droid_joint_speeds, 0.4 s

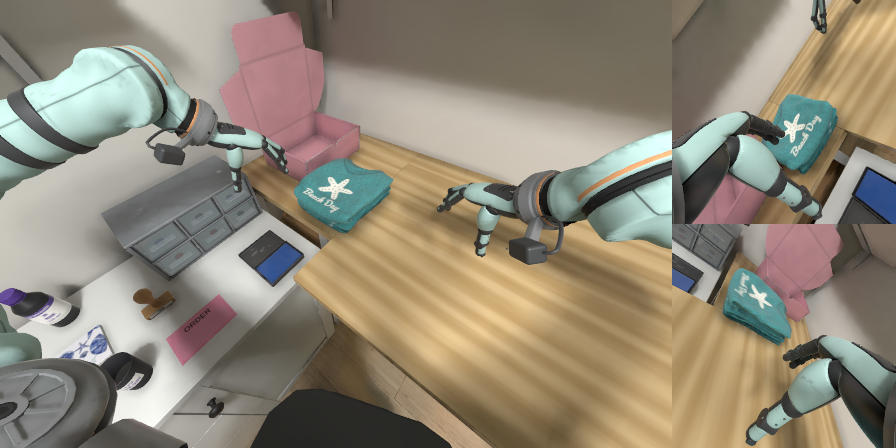R joints 78 66 -45 132 93 -89 75, 460 -101 143, 8 5 -100, 82 57 9, 81, tips 12 -8 104, 18 87 105, 3 86 106. L joints 61 94 -28 120 124 -74 25, 468 264 184, 3 -1 -100, -74 67 -3, 81, tips 12 7 104, 18 -87 105, 4 -86 105. Torso joints 187. Base. Camera 178 24 441, 62 21 -76, 26 -96 -5

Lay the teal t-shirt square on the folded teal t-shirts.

[-0.26, 0.18, 0.24, -0.14, 0.24, 0.21, -0.65, 0.00, 0.000, -0.004, -0.005, 0.000, 0.002, -0.003, 0.000, 0.005, -0.002, 0.11, -0.03, -0.05, -0.03, 0.09, -0.16, 0.12, 0.00, 0.000, 0.007, -0.004, 0.000, -0.004, -0.003, -0.001, -0.008, 0.000, 0.003, 0.000, 0.000, 0.000]
